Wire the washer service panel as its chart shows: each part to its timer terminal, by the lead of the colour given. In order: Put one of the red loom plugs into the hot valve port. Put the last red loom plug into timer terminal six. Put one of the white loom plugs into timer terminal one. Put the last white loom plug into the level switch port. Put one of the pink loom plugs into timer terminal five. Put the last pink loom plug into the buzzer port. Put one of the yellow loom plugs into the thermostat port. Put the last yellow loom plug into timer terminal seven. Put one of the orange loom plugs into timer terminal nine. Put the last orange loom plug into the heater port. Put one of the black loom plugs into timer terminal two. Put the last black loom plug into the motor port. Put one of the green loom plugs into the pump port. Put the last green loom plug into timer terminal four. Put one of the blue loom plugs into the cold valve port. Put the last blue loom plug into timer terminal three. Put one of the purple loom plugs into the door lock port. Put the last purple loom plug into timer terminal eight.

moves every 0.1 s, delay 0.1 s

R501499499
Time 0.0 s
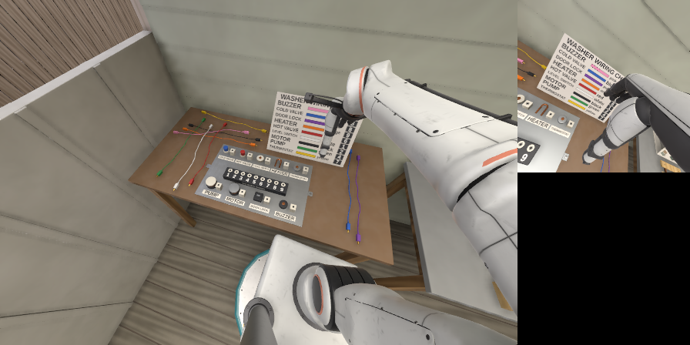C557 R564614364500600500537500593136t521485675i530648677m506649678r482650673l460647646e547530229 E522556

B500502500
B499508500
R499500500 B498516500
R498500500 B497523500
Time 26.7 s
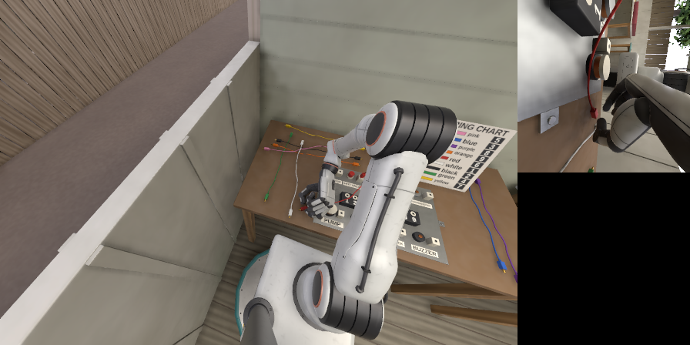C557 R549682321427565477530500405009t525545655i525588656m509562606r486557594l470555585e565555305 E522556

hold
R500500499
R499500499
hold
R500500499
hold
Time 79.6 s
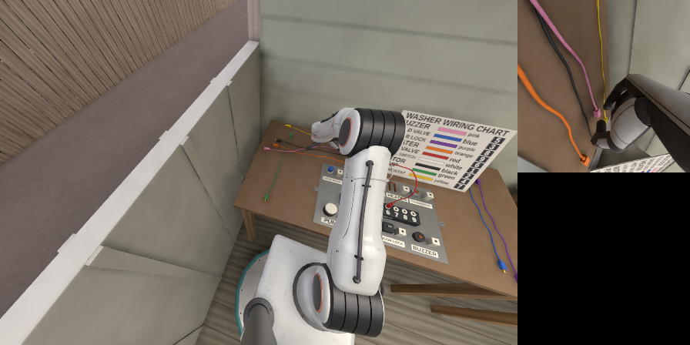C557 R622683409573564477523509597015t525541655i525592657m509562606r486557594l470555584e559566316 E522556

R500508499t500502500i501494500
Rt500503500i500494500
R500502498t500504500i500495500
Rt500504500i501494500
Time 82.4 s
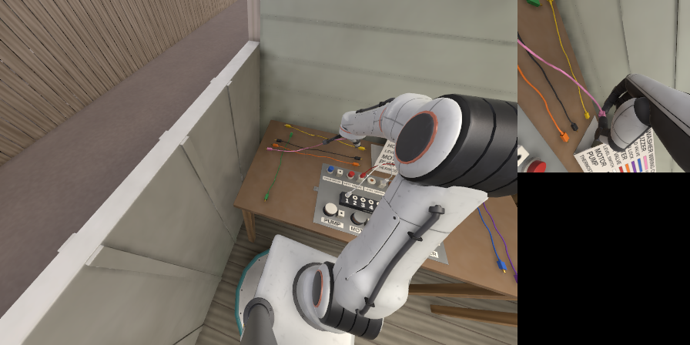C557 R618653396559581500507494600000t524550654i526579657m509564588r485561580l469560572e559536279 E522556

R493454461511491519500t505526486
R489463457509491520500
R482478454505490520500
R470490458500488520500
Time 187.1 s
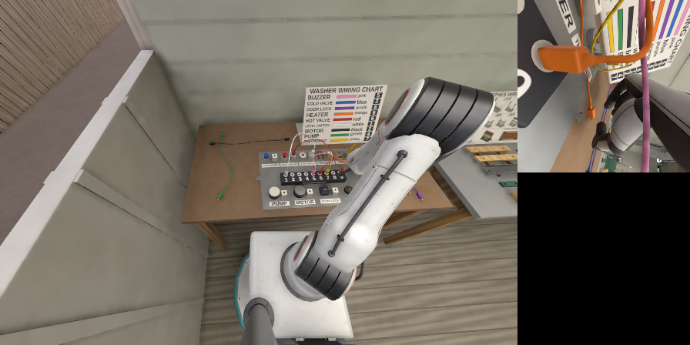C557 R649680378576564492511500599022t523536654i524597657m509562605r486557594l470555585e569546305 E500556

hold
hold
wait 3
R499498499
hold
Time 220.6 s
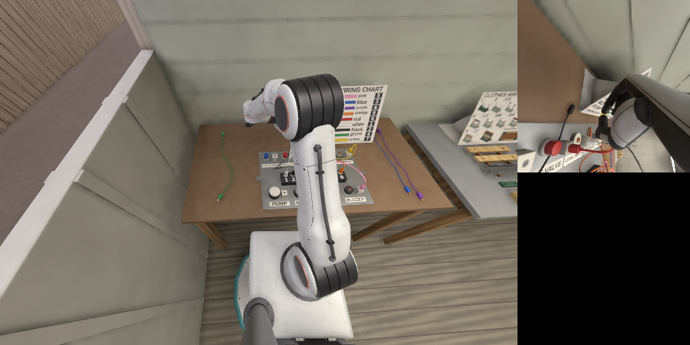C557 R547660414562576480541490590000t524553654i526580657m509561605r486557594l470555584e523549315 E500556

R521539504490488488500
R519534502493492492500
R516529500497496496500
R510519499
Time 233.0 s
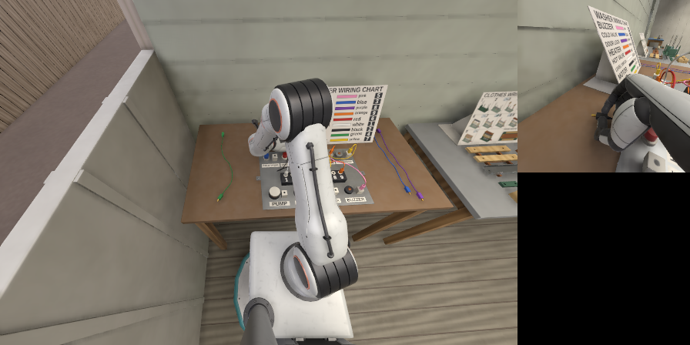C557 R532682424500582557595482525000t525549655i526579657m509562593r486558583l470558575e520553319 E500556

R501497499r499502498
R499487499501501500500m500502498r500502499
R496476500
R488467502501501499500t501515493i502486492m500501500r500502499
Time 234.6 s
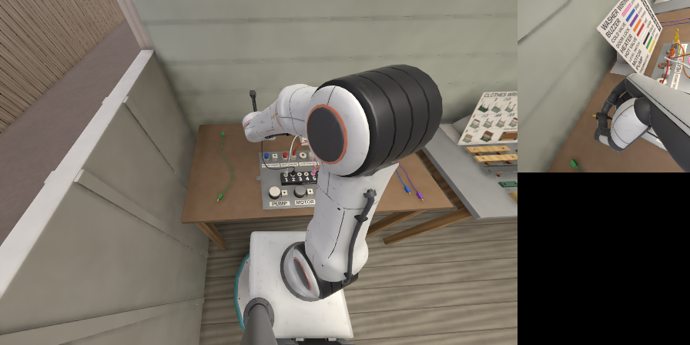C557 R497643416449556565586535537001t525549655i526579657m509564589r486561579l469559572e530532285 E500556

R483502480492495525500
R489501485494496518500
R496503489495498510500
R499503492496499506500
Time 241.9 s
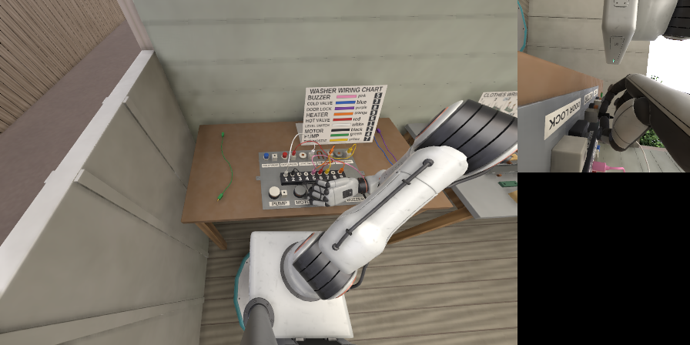C557 R559678342435553555428482433000t520551654i528579658m509564589r486561579l469559572e587553301 E500556

R499502504t510527485i506471480
R499503504t509527486
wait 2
R499501502
R500500500
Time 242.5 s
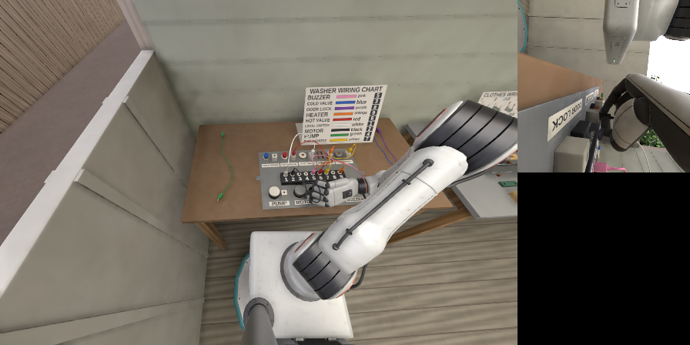C557 R559678342435553555428482433000t518552654i526580658m509564589r486561579l469559572e587554301 E500556

R500499500
R500498500
hold
hold
hold
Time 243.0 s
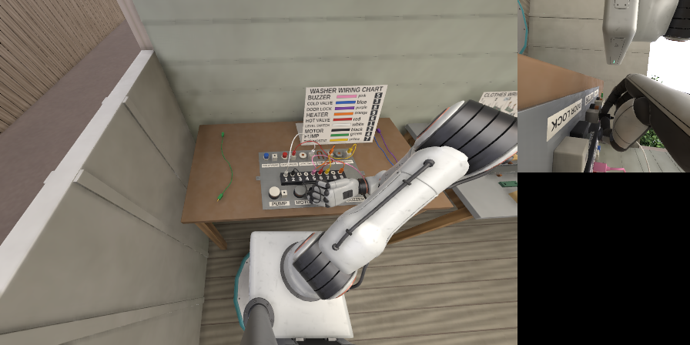C557 R559678341435553555428482433000t519551654i526579658m509564589r486561579l469559572e586553300 E500556

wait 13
Rt509527485i506471480
Rt508518491i504481487m500499504r500499502l501499502
Rt506500498i500501495m500497510r500498506l501498504
Rt504487500i498515498m500498509r500495510l501497510
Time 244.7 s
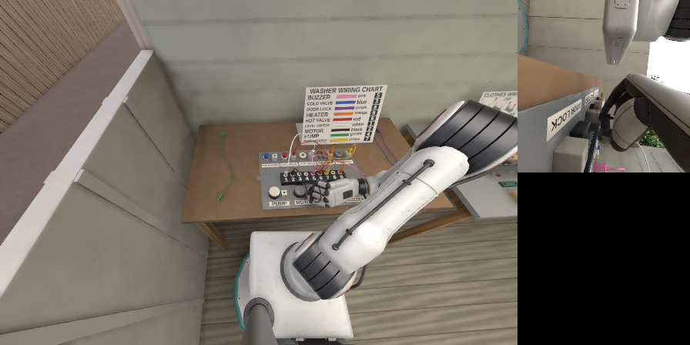C557 R559677341435553555428482433000t519551654i526580658m509563592r486561581l469559573e587553300 E500556

R499500500t504485501i498518499m500500506r500497511l501498506
Rt502486502i498515501m500500503r500499507
Rt501495500i500504500m499500507r500500503l500500502
Rr500500502
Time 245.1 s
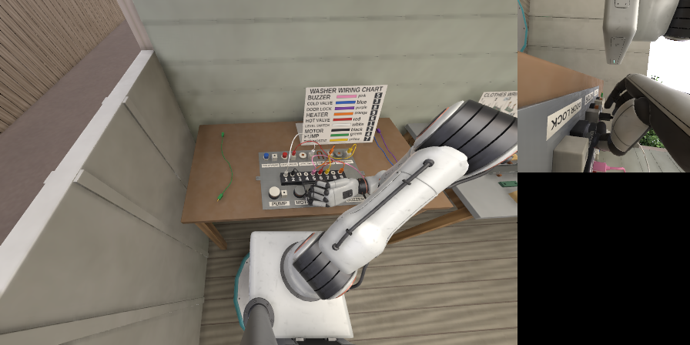C557 R559678342435553555428482433021t524537655i524597656m509562600r486557592l470556581e586553301 E500556

Rt499501500l500500503
Ri500499500
hold
Rl501499501
hold
R501498499
R506492494
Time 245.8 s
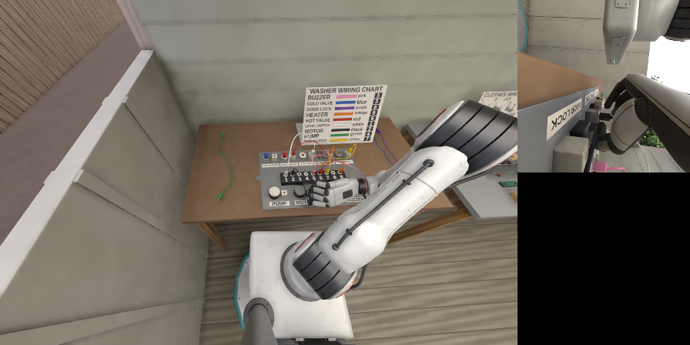C557 R559678342435553555428482433022t523536655i524597656m508562606r486557594l470555585e586553301 E500556

R511484489500501501500
R516474485
R519466483
R517459483501498497500
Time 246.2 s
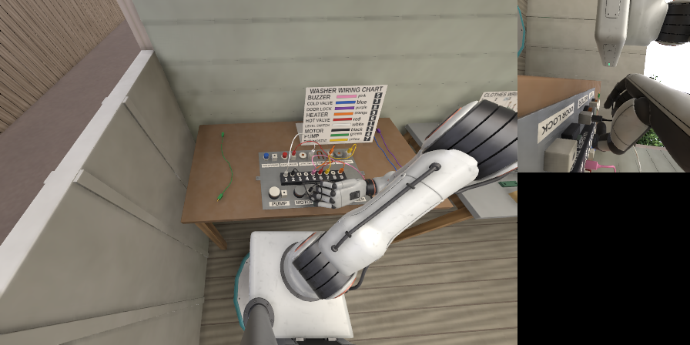C557 R563673338436552556428481434021t523536655i524597656m508562606r486557594l470555585e586549295 E500556

R512455486503495492500
R505458492507490485500
R498465497509486480500
R494470500510485479500
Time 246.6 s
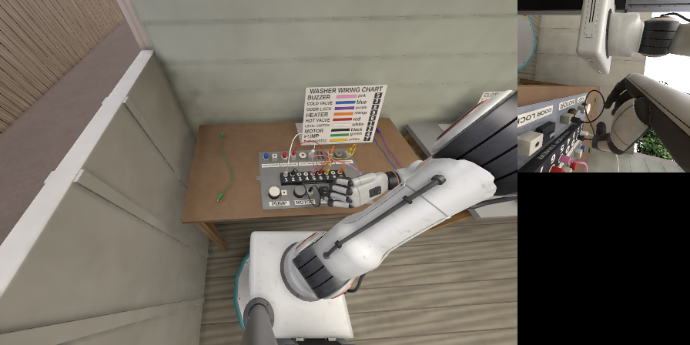C557 R570653332439558555431495428021t523536655i524597656m508562606r486557594l470555585e571537283 E500556

R493471501511485479500
R492473502511484480500
R491474503511483481500
R489475504511483481500
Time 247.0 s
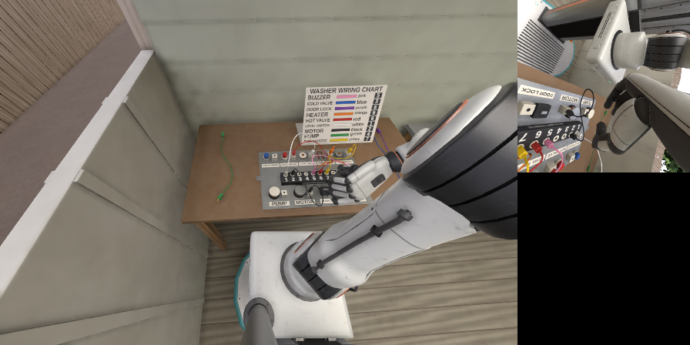C557 R568641332448568552453528416021t523536655i524597656m508562606r486557594l470555585e549529269 E500556

R487477504511483482500
R485478505511482483500
R484481506510481483500
R482484507510480484500
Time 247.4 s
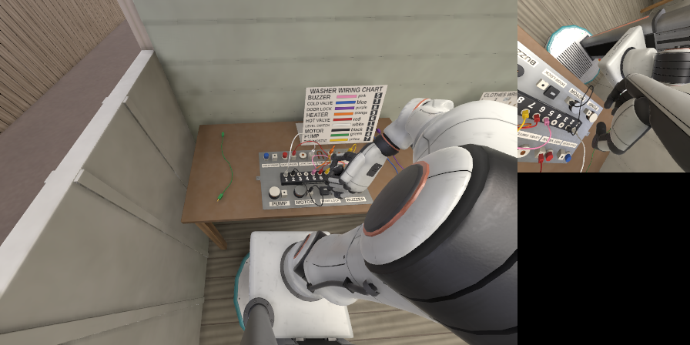C557 R563631334454573551487551415021t523536655i524597656m508562606r486557594l470555585e533529252 E500556

R480486508510479486500
R479490509510479487500
R477493510510478488500
R476495510509477489500
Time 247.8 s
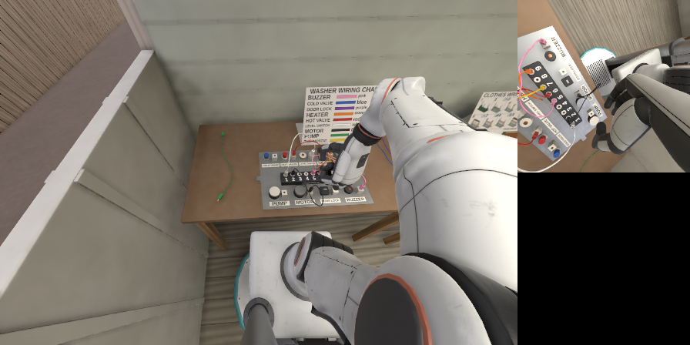C557 R555625338456576548527562426021t523536655i524597656m508562606r486557594l470555585e529533236 E500556

R476497510509477489500
R475498511509477489500
R474499511509476489500
R475500511510476490500
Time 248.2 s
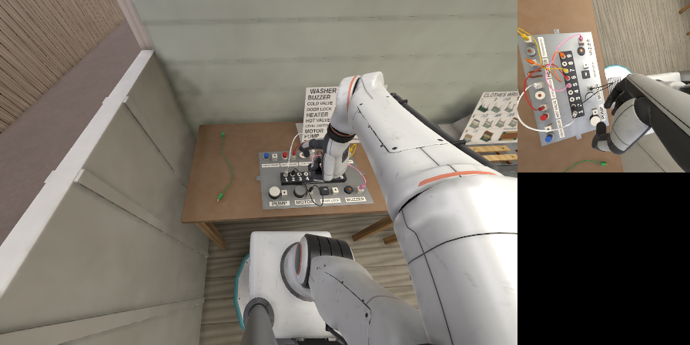C557 R543623342454578542561562451021t523536655i524597656m508562606r486557594l470555585e535536227 E500556

R474500511510476490500
R473500511510477491500
R473499512511477491500
R472500512512476491500
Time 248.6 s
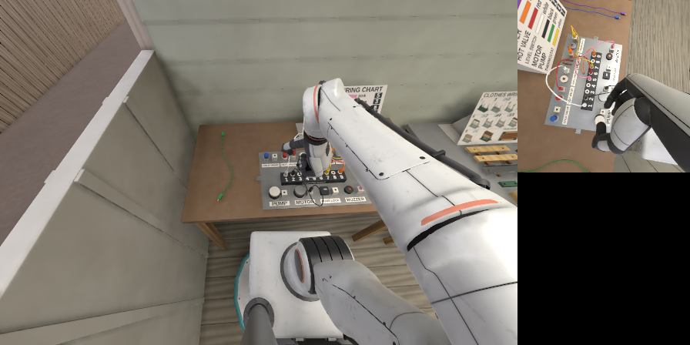C557 R531624347452580535582555487021t523536655i524597656m508562606r486557594l470555585e545537222 E500556

R471500512512476492500
R470500513511477492500
R469499514511477492500
R468500514512477492500
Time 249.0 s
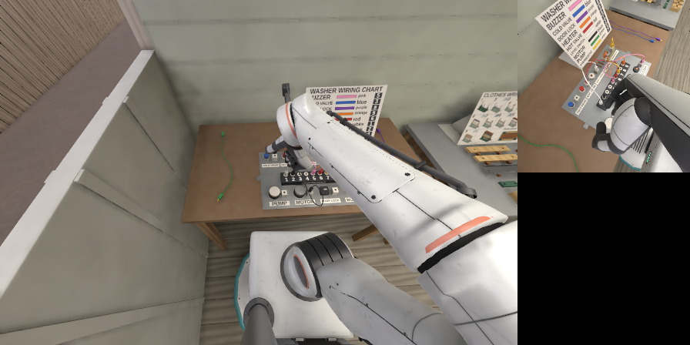C557 R518623352451582531587542527021t523536655i524597656m508562606r486557594l470555585e553538223 E500556

R468501514512477493500
R466500514512476493500
R465500515512476493500
R463500516512476494500
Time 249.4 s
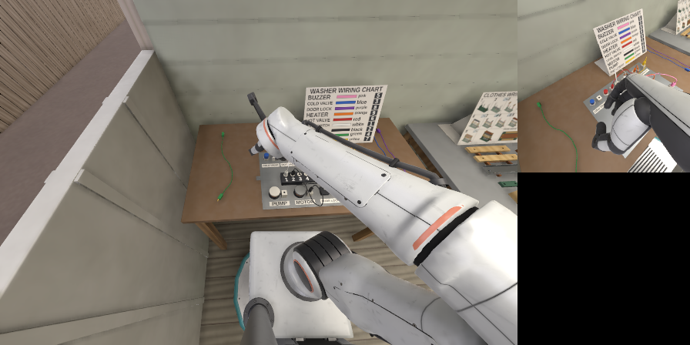C557 R502623358451583527574523563021t523536655i524597656m508562606r486557594l470555585e558537228 E500556

R461500517512476494500
R461500518512476494500
R459500518511476495500
R457500519511475495500
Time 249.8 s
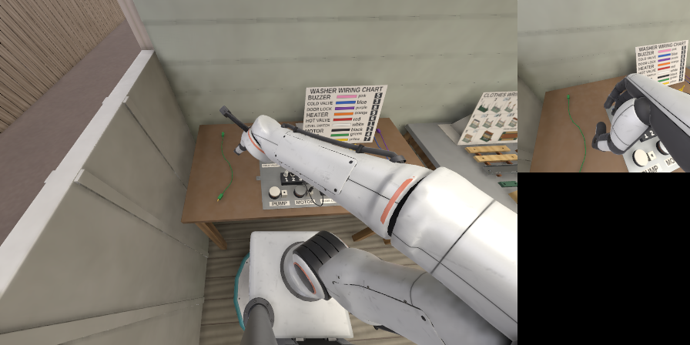C557 R485623365451584523547503588021t523536655i524597656m508562606r486557594l470555585e555533237 E500556

R457499520511475496500
R456499521511475497500
R456498520510475497500
R461499508509475498500
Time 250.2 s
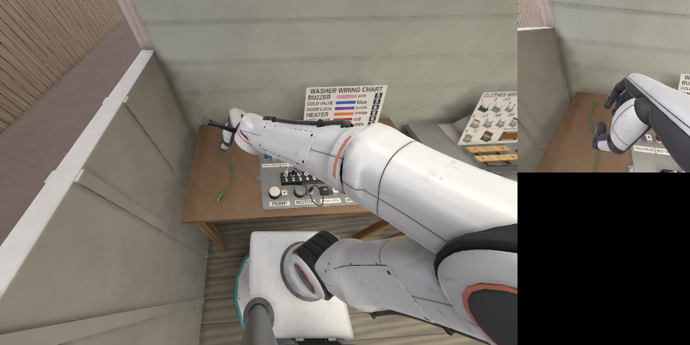C557 R464624373450585517509486599021t523536655i524597656m508562606r486557594l470555585e546529251 E500556

R470502495508474498500
R488516480505474497500
R503530472501477496500
R507524479499486498500
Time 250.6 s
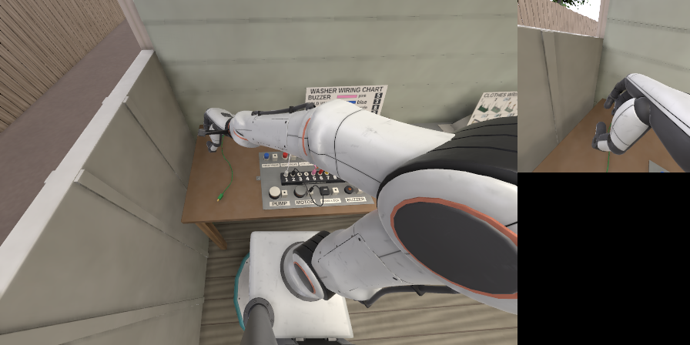C557 R450628369451587506468476592021t523536655i524597656m508562606r486557594l470555585e541529261 E500556

hold
hold
hold
hold
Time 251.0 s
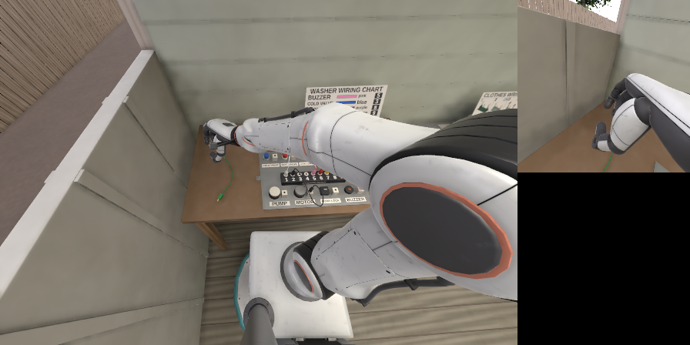C557 R451634364452588499457477587021t523536655i524596656m508562606r486557594l470555585e540529262 E500556

R502500500
R503512493499494499500
R504533480496485497500
R505548472494479496500
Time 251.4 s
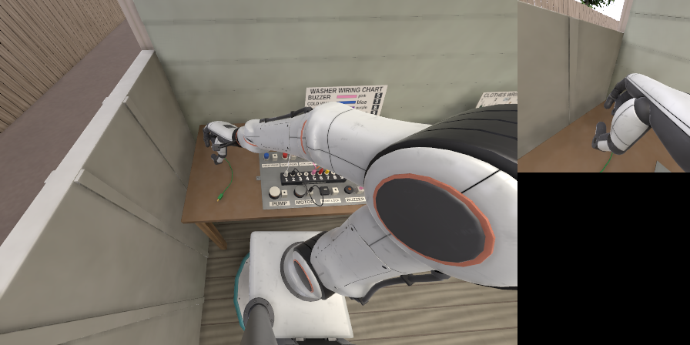C557 R452638361453588495451479584021t523536655i524596656m508562606r486557594l470555585e539529264 E500556

R505552470491477496500
R505552470489477497500
R505553470488478498500
R505549474489481500500
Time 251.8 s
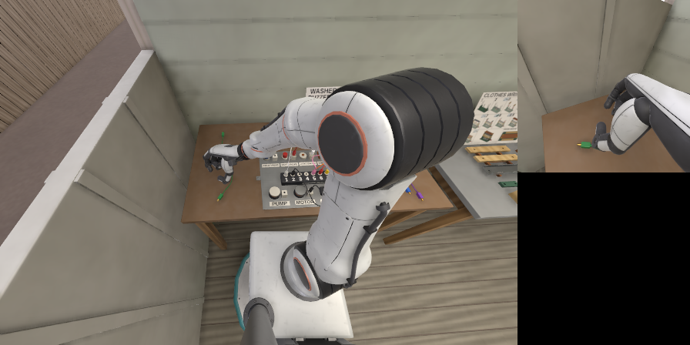C557 R454661346465588468424493565021t523536655i524596656m508562606r486557594l470555585e532531281 E500556

R504544478490485500500
R504537484493491500500
R502528493497497500500
R502518498
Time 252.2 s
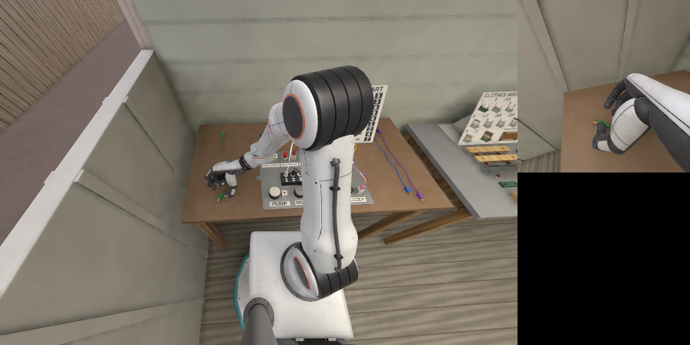C557 R456679337472583451413500549021t523536655i524596656m508562606r486557594l470555585e525540302 E500556

R502508499500500500500
hold
hold
hold
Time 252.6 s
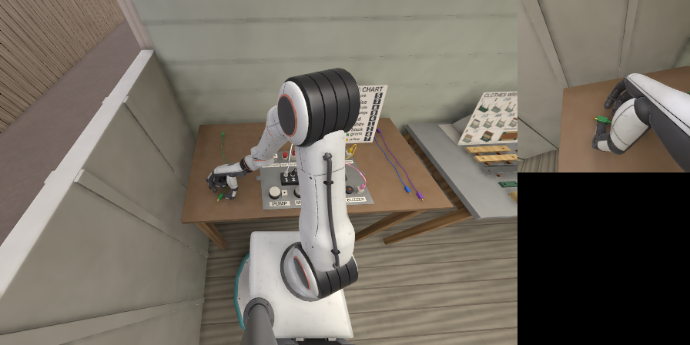C557 R456683337473583451413500549021t523536655i524596656m508562606r486557594l470555585e523543306 E500556

hold
R501498499
hold
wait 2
R500505500500499500500t501505500i500495500
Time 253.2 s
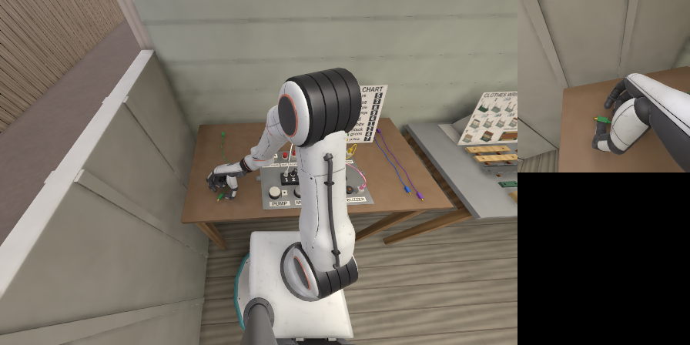C557 R456682337473583451413500549021t523536655i524596656m508562606r486557594l470555585e523543306 E500556

R499511500500498500500
R499513499500498500500i500495500
R500512499t500502500i500495500
R501510500i501495500
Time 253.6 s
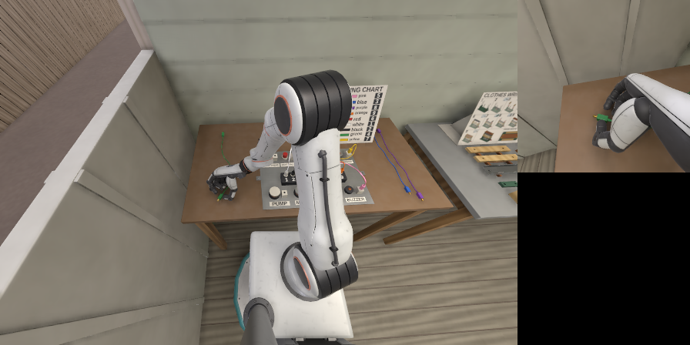C557 R456686337474583450412501548015t524541655i524593656m508562606r486557594l470555585e522545309 E500556

R501507500t500502500i501495500
R501503499t500503500i501495500
Rt499504500i500495500
Ri500496500
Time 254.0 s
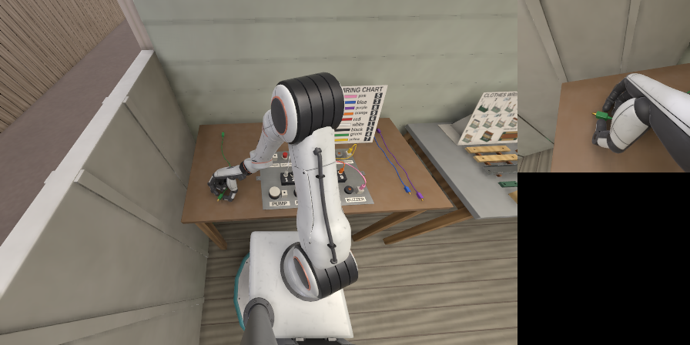C557 R455689337474583450412500547010t526543654i526587656m508561606r486557594l470555585e521547312 E500556

Rt499504500i500496500
Rt498504500i500496500
Rt498504500i500496500
R501498498t498504501i500496501
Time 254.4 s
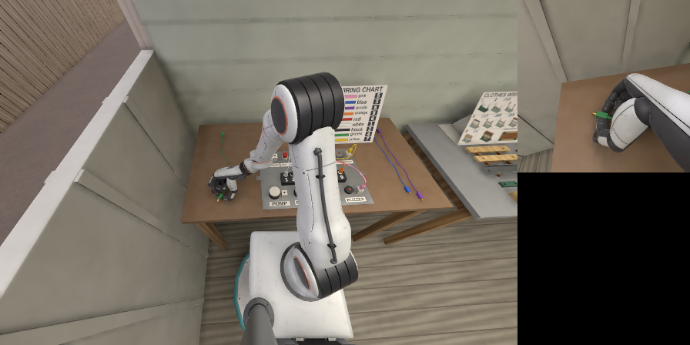C557 R455689337474583451412500547005t526546654i526583656m508561606r486557594l470555585e521547312 E500556

R501493499t498504500i500496500
R501486499t501508496i502492495m500500498r500501498l500501498
R501480499t502516491i503484489m500499495r500500496l501500496
R501485499t502511494i502488493r500500496l501501496
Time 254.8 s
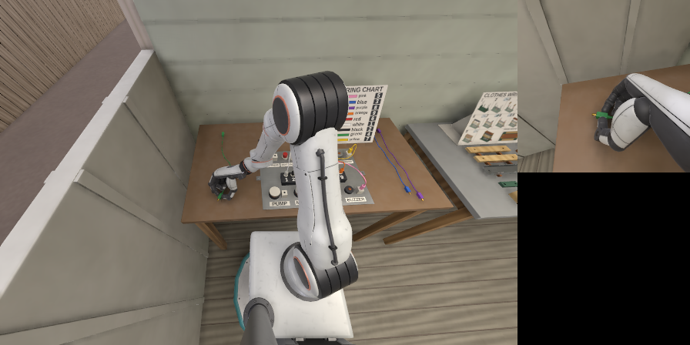C557 R456686337474583451412500547000t524549655i526580657m509561605r486557594l470555584e522545309 E500556

Rt502513494i503487493m500500495r500500496l501501496
Rt502512494m500500495r500500496l501501496
Rt501510495i502490494m500500496r500500496
Rm500500496r500501496l500501497
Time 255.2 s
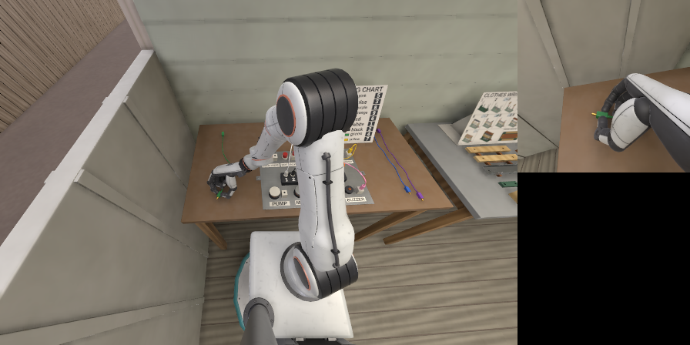C557 R456683337474583451412500547000t525550654i527580656m509561598r486557588l470557579e523543307 E500556

R501498500m501500496r500501496l500501497
R501489500500499500500m500500496r499501496l500501497
R502479499501498501500t502510496m500501496r499501497l500501497
R509473499506496503500t502511495i502489493r499502497
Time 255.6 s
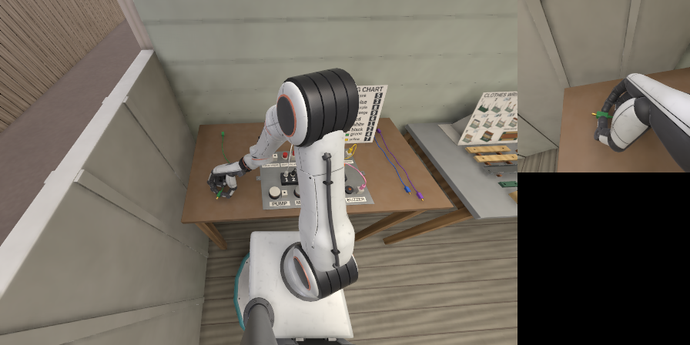C557 R456681337474583450412500547000t525550654i526580656m509561593r486558583l470558575e523543306 E500556

R517472499511492505500m500502498l500501499
R520472499515488506500i502489494m500502498r500502499l500501499
R520474499517485507500t502514494i502486492r500502499
R521476498519483507500t502517492i502484490
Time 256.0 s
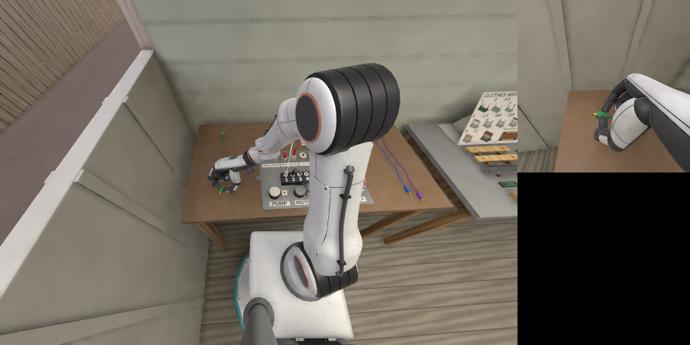C557 R460671338473587459408490539000t525550654i527580656m509563590r486559580l469559573e529537296 E500556

R521478498520483507500t503519491i504481489
R520480498520483507500t503522489i505479487
R520481499519483507500t503524487i505477485
R520483498519483506500
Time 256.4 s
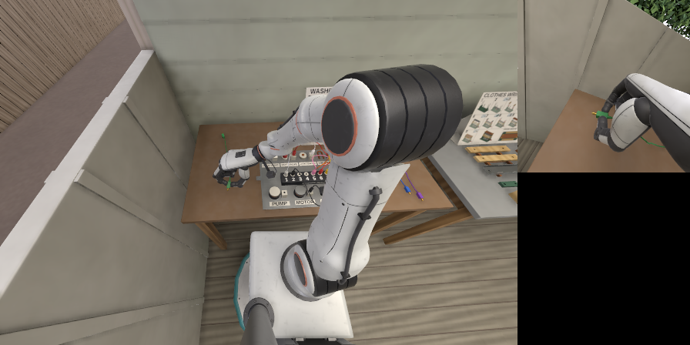C557 R470660339470594483405471506001t525550654i526580656m509564589r486561580l469560572e535532286 E500556

R521484498520484506500t504527486i506475484
R521485498520485506500
R522486499520485506500
R524487499521485506500
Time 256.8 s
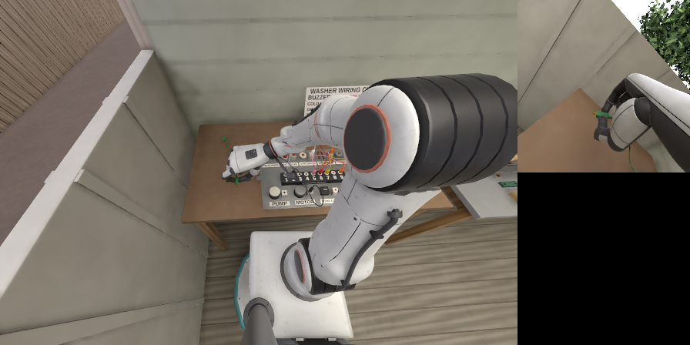C557 R478652339462592505410464473000t526550654i526580656m509564589r486561580l469560572e538530278 E500556

R525489500521486506500
R527489500522486506500
R529490500522487505500
R531491501522488506500
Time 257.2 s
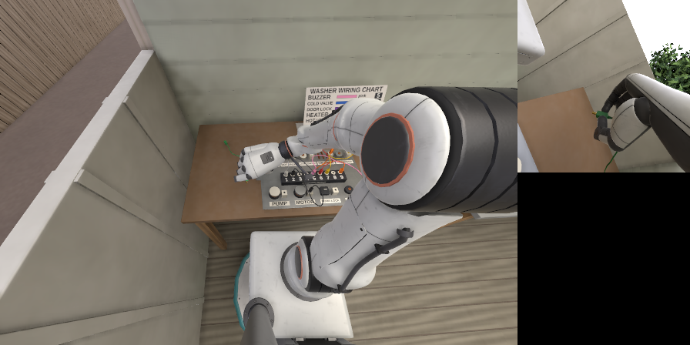C557 R488646341449582525423470444000t526550654i526580656m509564589r486561580l469560572e541529272 E500556

R534494502522488506500
R541501503521489508500
R543512504518491509500
R531529504510492508500
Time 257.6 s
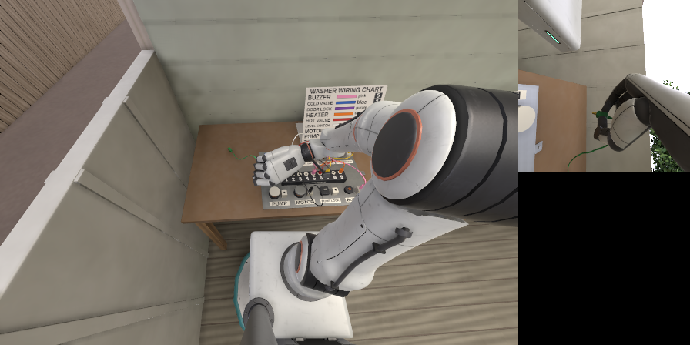C557 R503643342435564541437485424000t526550654i526580656m509564589r486561580l469560572e544529274 E500556

R515542504501491505500
R509549502497492502500
R512550500497494500500
R520540496500498498500
